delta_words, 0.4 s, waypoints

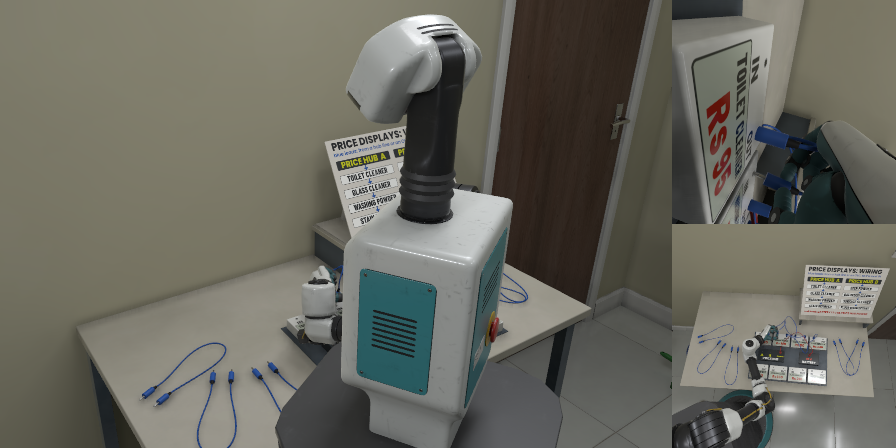R 24 837 1386, 64 47 60, -67 -2 74, 1, tips 17 35 106, 18 56 109, 6 45 62, -10 43 56, -22 42 51. Base. Camera 899, 1 42 91, 100 -2 0

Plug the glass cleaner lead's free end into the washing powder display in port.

R right 1 down 1 tipaway 0 close 1t502513493i503488493m500501499r500499500l500500500 B500500500
